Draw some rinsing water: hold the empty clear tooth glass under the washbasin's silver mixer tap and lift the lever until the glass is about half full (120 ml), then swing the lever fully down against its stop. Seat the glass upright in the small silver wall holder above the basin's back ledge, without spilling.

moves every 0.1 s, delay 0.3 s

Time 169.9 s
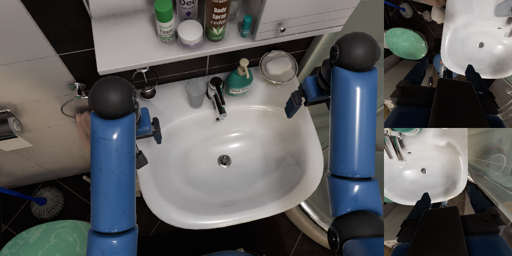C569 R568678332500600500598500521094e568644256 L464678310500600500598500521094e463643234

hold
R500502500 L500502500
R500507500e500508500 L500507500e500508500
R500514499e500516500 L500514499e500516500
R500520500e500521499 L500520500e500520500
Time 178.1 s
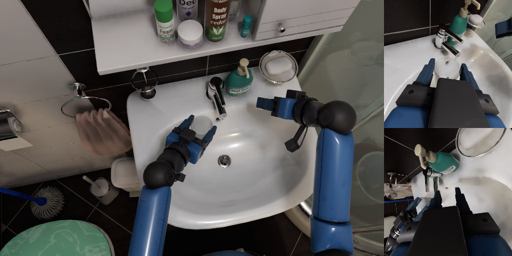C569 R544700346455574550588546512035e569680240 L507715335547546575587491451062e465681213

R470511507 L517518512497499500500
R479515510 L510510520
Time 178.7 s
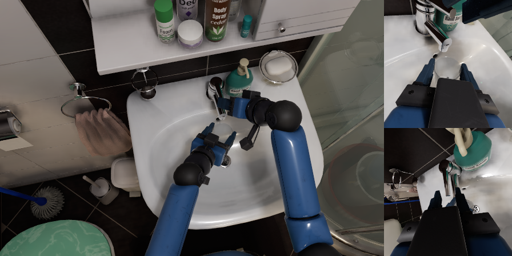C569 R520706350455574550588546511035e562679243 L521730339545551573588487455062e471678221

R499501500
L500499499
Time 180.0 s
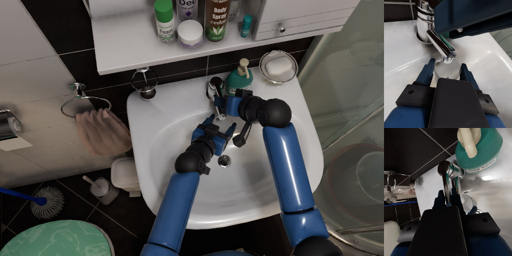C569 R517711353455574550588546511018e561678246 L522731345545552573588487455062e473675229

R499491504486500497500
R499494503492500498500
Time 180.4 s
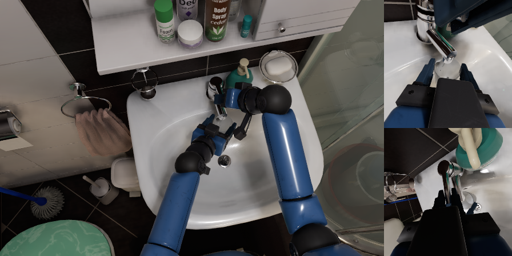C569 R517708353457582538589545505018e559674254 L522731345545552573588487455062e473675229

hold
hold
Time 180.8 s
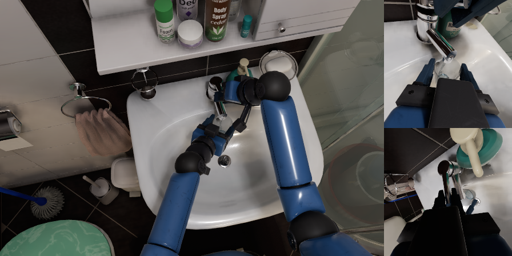C569 R517707353458585532590543501018e558672258 L522730345545551573588487455062e473675229

hold
hold
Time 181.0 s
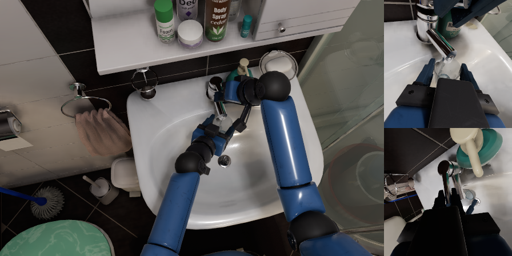C569 R517707353458585532590543501018e558672258 L522731345545551573588487455062e473675229

hold
hold
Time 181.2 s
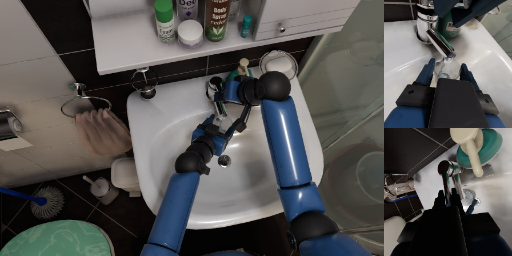C569 R517707353458585532590543501018e558672258 L522731345545551573588487455062e473675229

hold
hold
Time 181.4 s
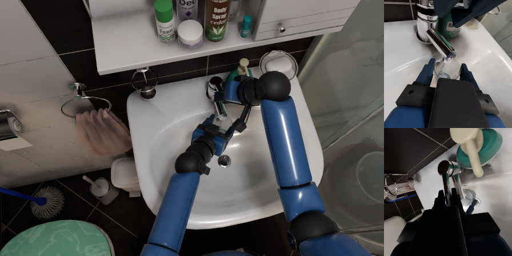C569 R517707353458585532590543501018e558672258 L522731345545551573588487455062e473675229

hold
hold
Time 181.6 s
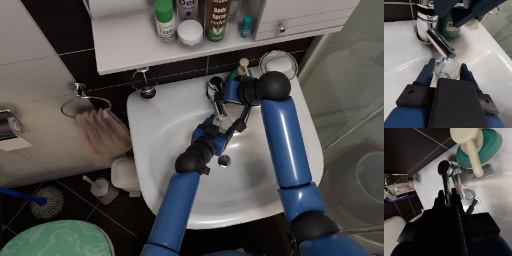C569 R517707353458585532590543501018e558672258 L522731345545551573588487455062e473675229

hold
hold
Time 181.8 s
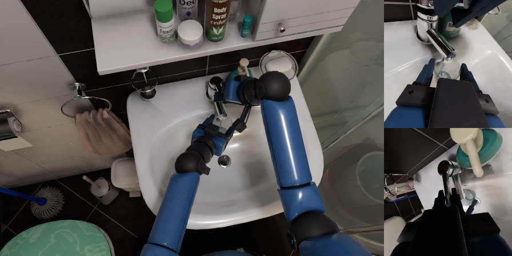C569 R517707353458585532590543501018e558672258 L522731345545551573588487455062e473675229

hold
hold
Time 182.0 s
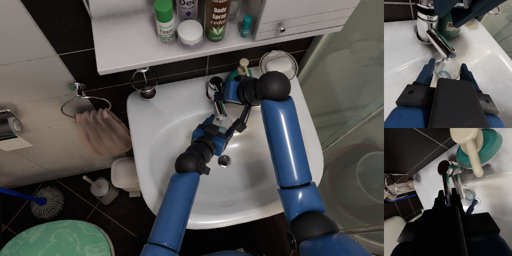C569 R517707353458585532590543501018e558672258 L522731345545551573588487455062e473675229

hold
hold
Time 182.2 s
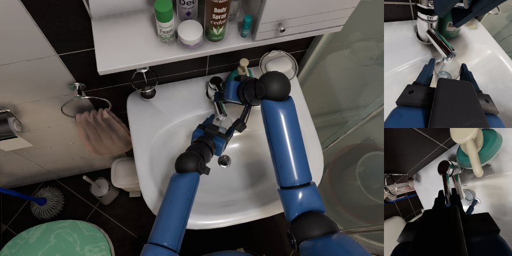C569 R517707353458585532590543501018e558672258 L522731345545551573588487455062e473675229

hold
hold
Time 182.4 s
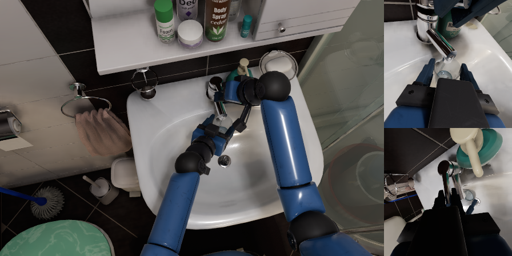C569 R517707353458585532590543501018e558672258 L522731345545551573588487455062e473675229

hold
hold
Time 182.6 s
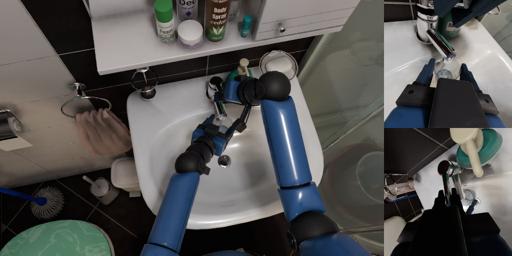C569 R517707353458585532590543501018e558672258 L522731345545551573588487455062e473675229

hold
hold
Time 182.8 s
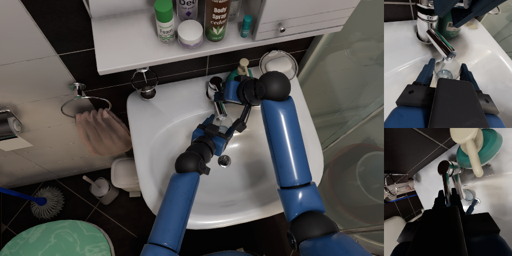C569 R517707353458585532590543501018e558672258 L522731345545552573588487455062e473675229

hold
hold
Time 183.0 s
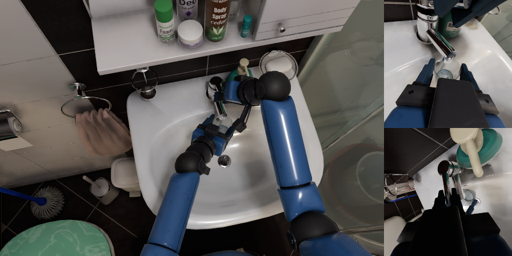C569 R517707353458585532590543501018e558672258 L522731345545552573588487455062e473675229

hold
hold
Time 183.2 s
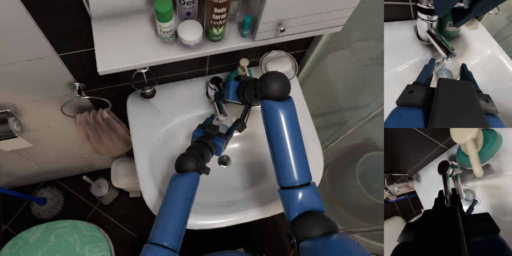C569 R517707353458585532590543501018e558672258 L522731345545552573588487455062e473675229

hold
hold
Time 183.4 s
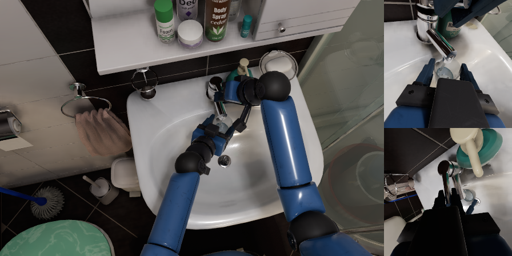C569 R517707353458585532590543501018e558672258 L522731345545552573588487455062e473675229

hold
hold
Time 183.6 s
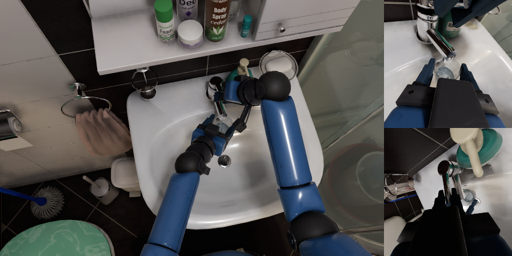C569 R517707353458585532590543501018e558672258 L522731345545552573588487455063e473675229

hold
hold
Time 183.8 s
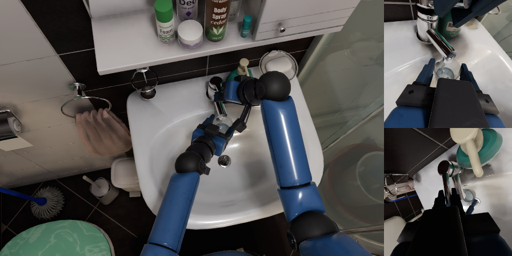C569 R517707353458585532590543501018e558672258 L522731345545552573588487455063e473675229

hold
R499500501501500500500
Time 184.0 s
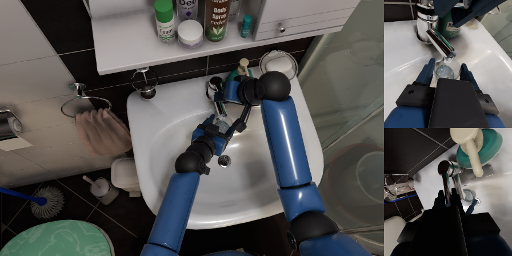C569 R517707353458585532590543501018e558672258 L522731345545552573588487455063e473675229

R500504500506500501500
R500507499512500503500
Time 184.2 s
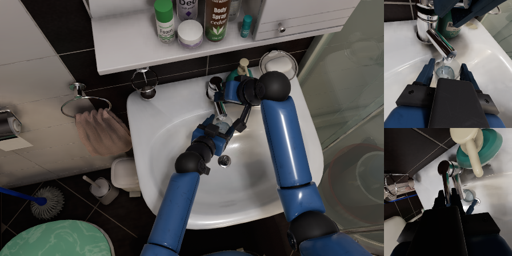C569 R517707353458585532590543501018e558672258 L522731345545552573588487455063e473675229

R500509498513500503500
R500509499512500502500
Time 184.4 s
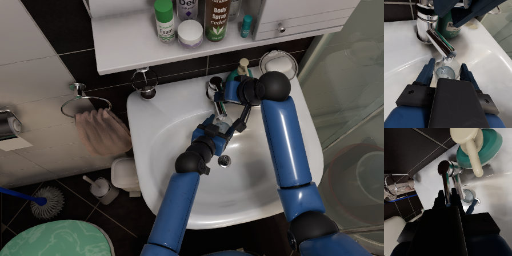C569 R517707353458585532590543502018e558672258 L522731345545552573588487455063e473675229

R500507499509500502500
R500505500506500501500
